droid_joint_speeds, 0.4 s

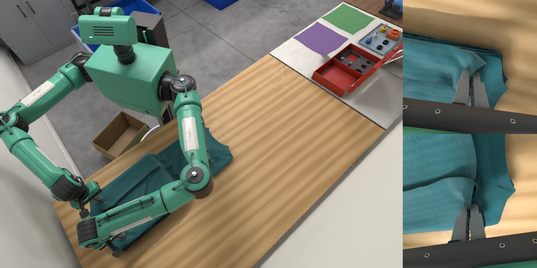R joints 94 14 -98 88 -78 82 12, 569 34 917, -11 6 -99, 86 -49 -13, 3. L joints 93 32 -96 81 96 -93 -72, 660 200 920, -12 6 -99, 85 -50 -13, 4. Torso joints 578. Base. Camera 652 604 1900, -46 -24 -86, -36 93 -7

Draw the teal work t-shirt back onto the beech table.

[-0.01, -0.01, -0.07, 0.03, -0.14, -0.06, 0.06, 1.00, -0.06, 0.04, 0.01, 0.06, -0.10, 0.17, 0.02, 0.95, 0.000, 0.000, 0.000, 0.000]
